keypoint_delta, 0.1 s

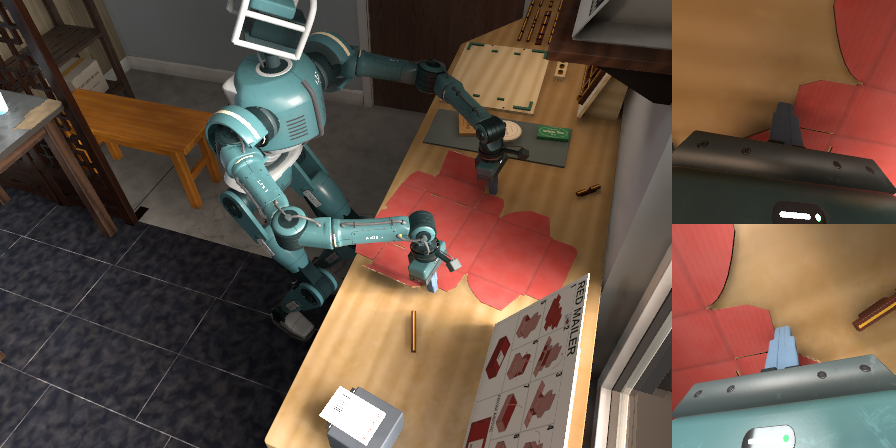R 134 1132 823, 13 99 -9, -55 0 -84, 0. L 351 1132 1158, 13 99 -8, -55 0 -84, 0. Base. Camera 1145, -7 73 68, 100 10 0

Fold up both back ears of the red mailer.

R503498505501501500501501500 L497499495497501496502501503 B500500500
